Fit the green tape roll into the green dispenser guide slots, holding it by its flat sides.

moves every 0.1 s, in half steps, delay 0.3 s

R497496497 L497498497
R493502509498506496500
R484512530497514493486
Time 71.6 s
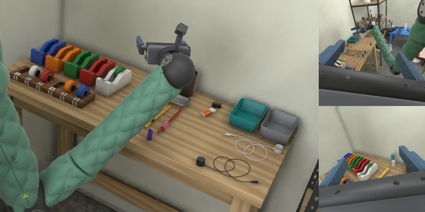C532 R515621537479507598598499521110e444704448 L370577507598514486482533407110e295688482

R475524555492524490500
R468534576485534491486
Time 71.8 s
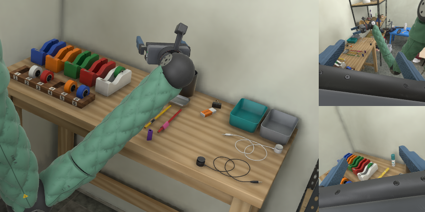C532 R515621537479507598598499521110e444704448 L370577507598514486481533407110e295688482

R464544582481540495500
R464550582478542498486
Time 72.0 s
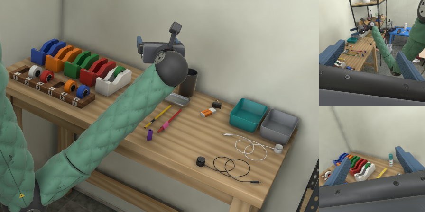C532 R514622540484509598599497516096e440704448 L370577507598514486481533407110e295688482

R465552579474540504500
R464556577468540511487
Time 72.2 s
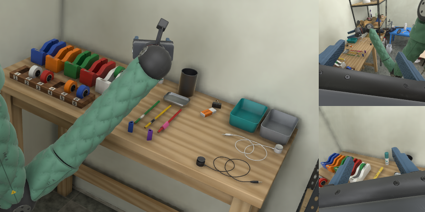C532 R510628551501516599600494500082e433705451 L370577507598514486481533407110e295688482

R464560577464538517500
R462562576463534519486
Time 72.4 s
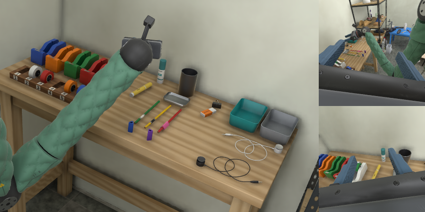C532 R506634560516525596599493486068e422704455 L370577507598514485481533407110e295688482

R460562572458530524500e434450594
R458562571455526527500e456448593 L500496496
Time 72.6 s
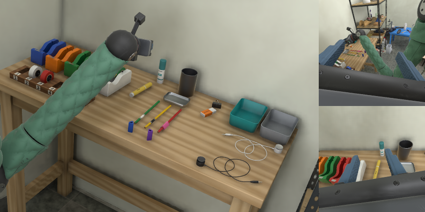C532 R503639567525534591597495476055e411702463 L370577507598514486481533407110e295688482

R456562572451520528500e474446595
R455560570450514527500e492444592
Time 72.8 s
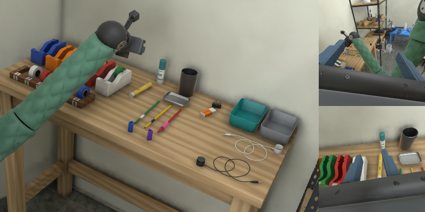C532 R498648577534552579592498462041e401697473 L370577507598514486482533407110e295688482

R461546559458508524500e503452576
R473530539470502516500e497458562
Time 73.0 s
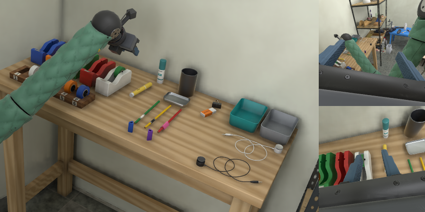C532 R494655586534568565589500454041e396691483 L370577507598514486482533407110e296688482

R484514519482500509500e489466543
R491502506
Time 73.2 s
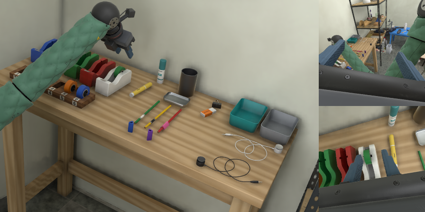C532 R490661592530579553587500450041e395686493 L370577507598514486482533407110e296688482

hold
L497498497
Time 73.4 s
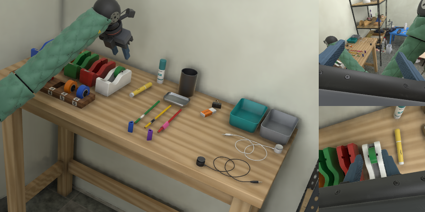C532 R487665597526587543586500449041e394681499 L370577507598514486482533407110e296688482

hold
hold
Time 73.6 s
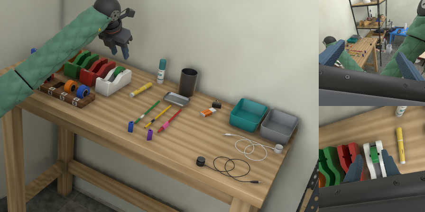C532 R486665598524588540586500449041e393679501 L370577507598514486482533407110e296687482

R497496499
R497494497
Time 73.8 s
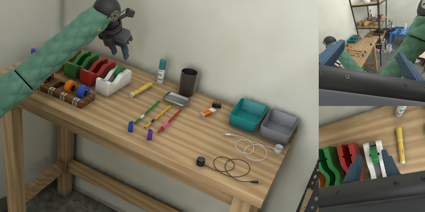C532 R486665598524588540586500449041e393679501 L370577507598514486482533407110e296687482

hold
hold
R499500498
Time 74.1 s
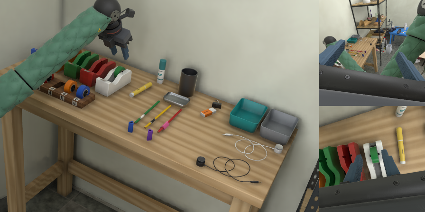C532 R486666598524588540586500449041e393679501 L370577507598514486482533407110e296687482

R503518501499500503500
R506538504
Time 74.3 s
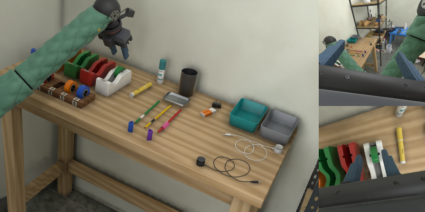C532 R486665598524588540586500449041e393679501 L370577507598514486481533407110e296687482

R505548502
R502546499e503516481
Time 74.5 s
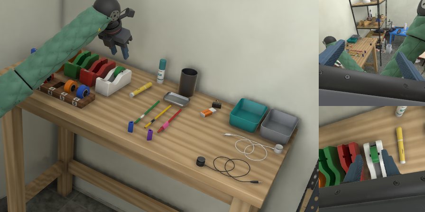C532 R486666598524588540586500449041e393679501 L370577507598514486481533407110e296687482

R499534498
R499520498
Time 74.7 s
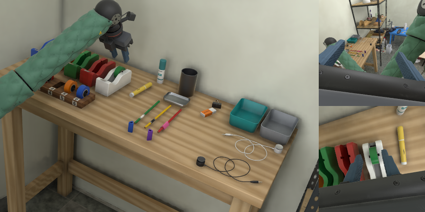C532 R487670598523589540586500449041e393680500 L370577507598514486482533407110e296687482

R497508499
hold
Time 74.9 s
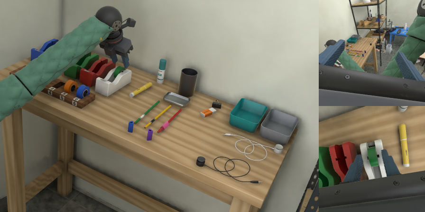C532 R487676599523589540586500449041e393681498 L370577507598514486482533407110e296688482

hold
R499496498500500500460
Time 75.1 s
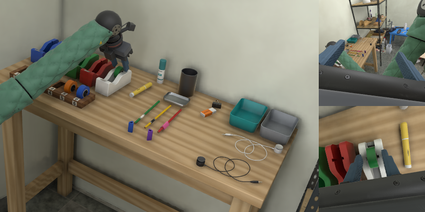C532 R487678599523589540586500449041e393682497 L370577507598514486482533407110e296688483

hold
hold
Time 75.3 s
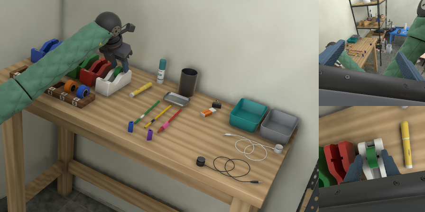C532 R487679599523589540586500449041e393683497 L370577507598514486482533407110e296688483

hold
hold
hold
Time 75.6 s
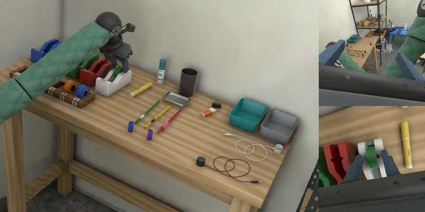C532 R487679599523589540586500449035e393682497 L370577507598514486482533407110e296688483

R497494497
R497486497
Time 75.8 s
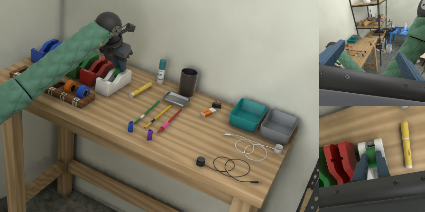C532 R487679599523589540586500449018e393682497 L370577507598514486482533407110e296688483

R499478498
R499464498
R499454498
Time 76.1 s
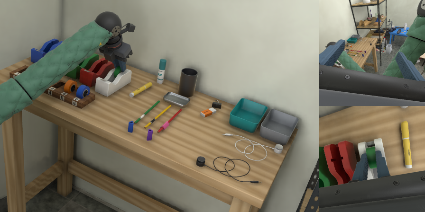C532 R487679599523589540586500449018e393682497 L370577507598514486482533407110e296688483

R499454498
R498466496e510492513
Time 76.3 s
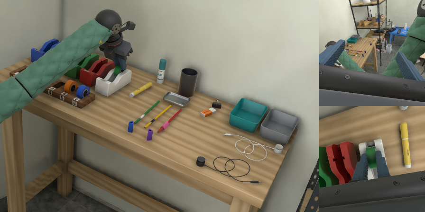C532 R487677599523589540586500449018e393682498 L370577507598514486482533407110e296688483

R498480496
R499490498
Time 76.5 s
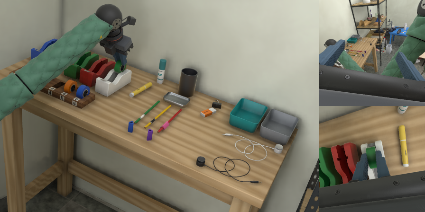C532 R487671599523589540586500449018e393680500 L370577507598514486482533407110e296688483

hold
hold
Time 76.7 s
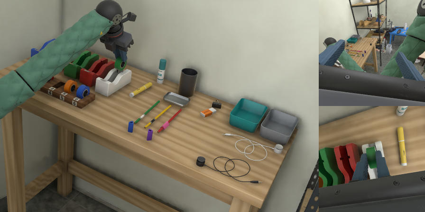C532 R487669599523589540586500449018e393680501 L370577507598514486482533407110e296688483

hold
hold
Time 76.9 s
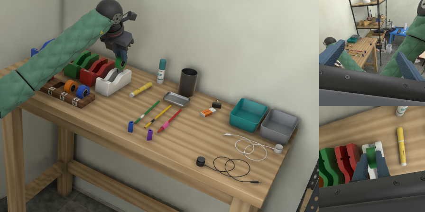C532 R487668599523589540586500449018e394679501 L370577507598514486482533407110e296688482

R497496497
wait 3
R482482509498498501500
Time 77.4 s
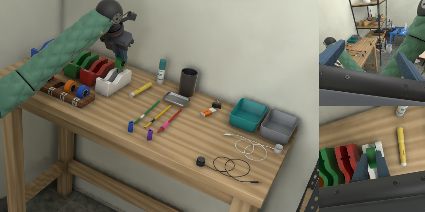C532 R487668599523589540586500449018e394679501 L370577507598514486482533407110e296688482

R462470524496498502500
R441468541493496503500
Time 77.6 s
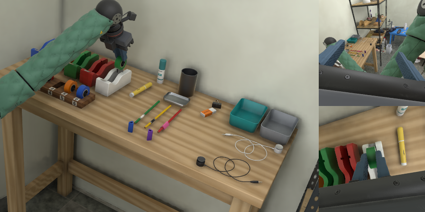C532 R487668599523589540586500449018e394679501 L370577507598514486482533407110e296688482

R425476554491496504500e481468534
R418486559489496505500e480468532
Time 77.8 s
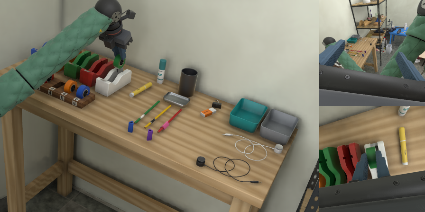C532 R485667600522589539587500450018e393679502 L370577507598514486482533407110e296688482

R419494561490496506500e478466531
R418508559491496506500
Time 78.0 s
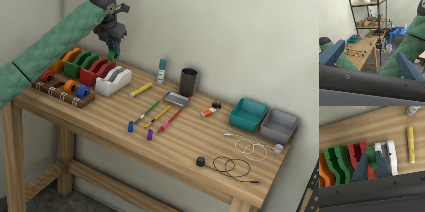C532 R478664606521591537587500451018e391676505 L370577507598514486482533407110e295688482

R423520555491496506500
R444522538495496504500 L498498496
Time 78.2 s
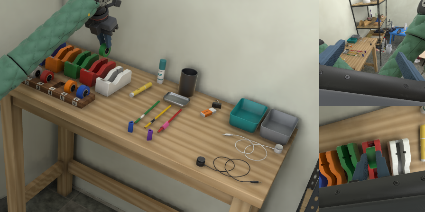C532 R469663612519593533588499452018e388673508 L370577507598514486482533407110e296688483

R468516522497498503500
R486508508
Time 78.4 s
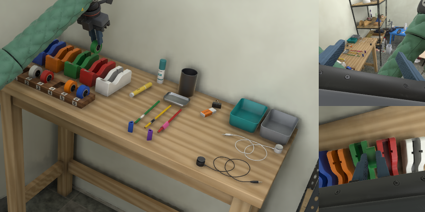C532 R460666619516594530589499454018e385669511 L370577507598514486482533407110e296688483

hold
hold
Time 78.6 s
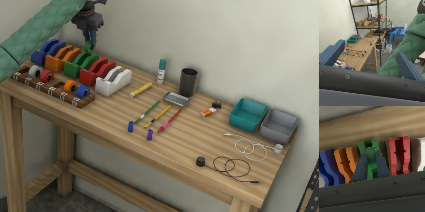C532 R455668623515595528589500455018e383667512 L370577507598514486482533407110e296688483

R499496498
hold
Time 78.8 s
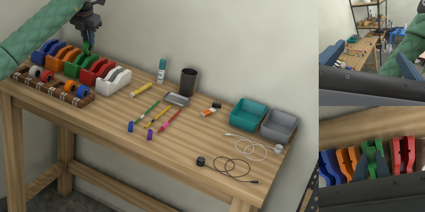C532 R454669624514595527589500455018e382666512 L370577507598514486482533407110e296688482

R499500498
R499504498499500498500
R499506498
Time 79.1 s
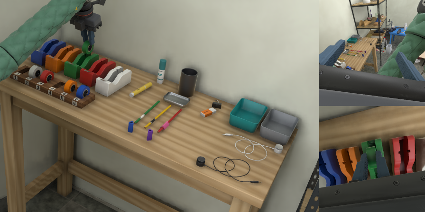C532 R454669624514595528589500455018e382666512 L370577507598514486482533407110e296688482

R499508498
R499508498
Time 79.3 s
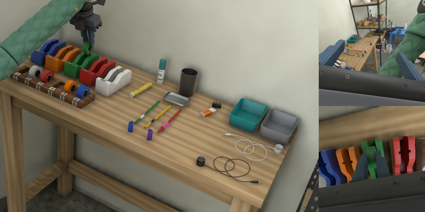C532 R454669624514595528589500455018e382666512 L370577507598514486482533407110e296688482

R499508498
R499508498
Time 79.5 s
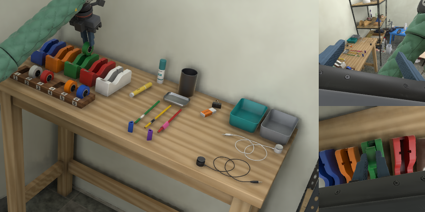C532 R454670624515595527589499455018e382667512 L370577507598514486482533407110e296688482

R499508498
R499506498
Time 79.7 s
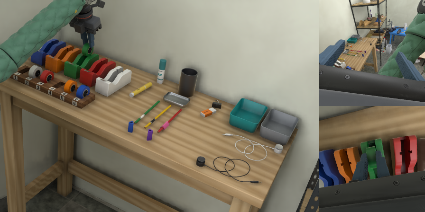C532 R454672624515595527589499455018e382667511 L370577507598514486482533407110e296688482

R498506496e511504500
R499508498
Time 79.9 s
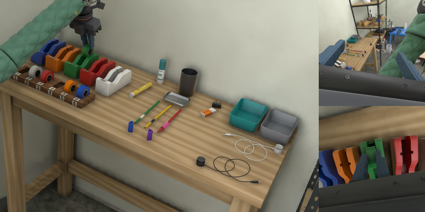C532 R454673624515595527589499455018e382668511 L370577507598514486482533407110e296688482

R501508497
R499506498
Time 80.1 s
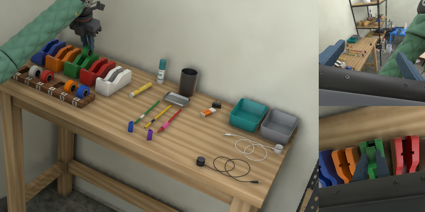C532 R454674624514595527589499455018e382668511 L370577507598514486482533407110e296688482

R499508498
R499508498
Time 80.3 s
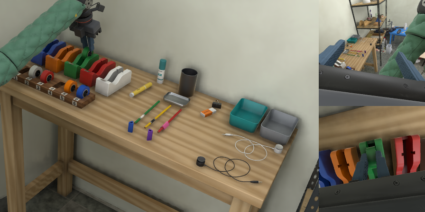C532 R454676624515595527589499455018e383669510 L370577507598514486482533407110e296688482

R499508498
R499506498
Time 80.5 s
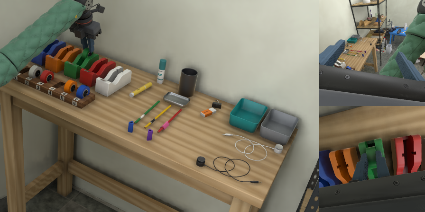C532 R454677624514595527589499455018e383669510 L370577507598514486482533407110e296688482

R499506498
R499504498
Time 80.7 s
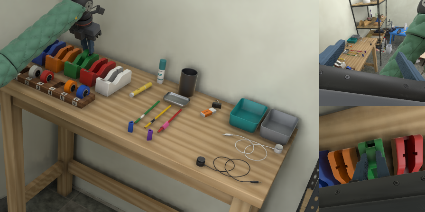C532 R454678624515595527589499455018e383669509 L370577507598514486482533407110e296688482

hold
hold
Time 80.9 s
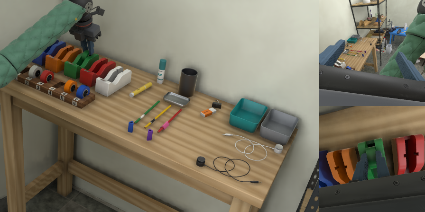C532 R454679624515595527589499455018e383670509 L370577507598514486482533407110e296688482

R499496498
hold
hold
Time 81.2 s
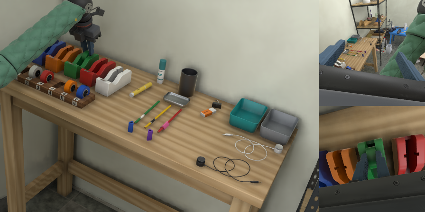C532 R454679624515595527589499455018e383670509 L370577507598514486482533407110e296688482

hold
R499496498500500500523
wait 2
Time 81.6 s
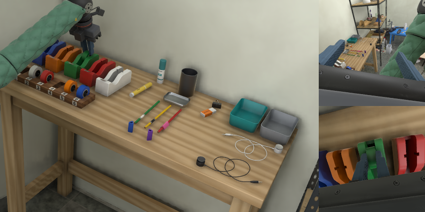C532 R454679624514595527589499455018e383670509 L370577507598514486482533407110e296688482

hold
R498492496
